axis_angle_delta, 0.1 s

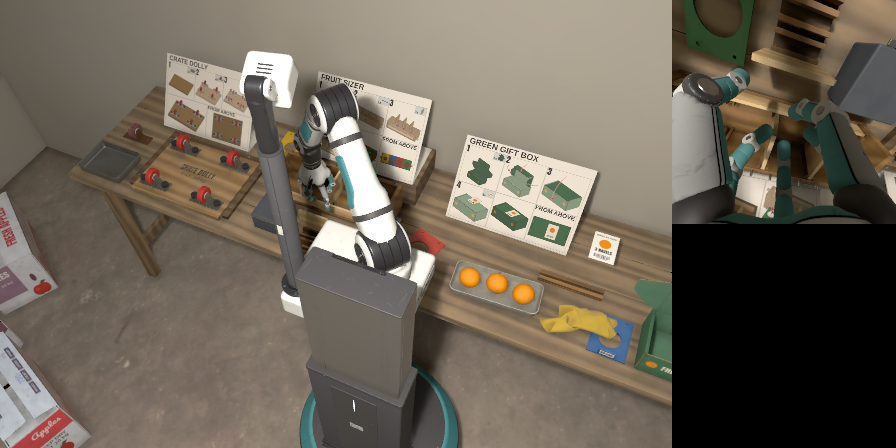R 393 382 156, 4 -2 -100, 61 80 1, 74, tips 0 -70 147, 21 -7 147, 19 27 147, -19 26 147, -21 -7 147. Base. Camera -729 -339 1653, 54 32 -78, 44 -90 -7

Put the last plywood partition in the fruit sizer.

position: -1.4 -0.2 -0.1; rotation: 0.05 0.06 1.00 9.0; gripper: 7.4; thumb: 0.0 0.0 0.0; index: 0.0 0.0 0.0; middle: 0.0 0.0 0.0; ring: 0.0 0.1 0.0; little: 0.1 0.0 0.0
base: 0.0 0.0 0.0
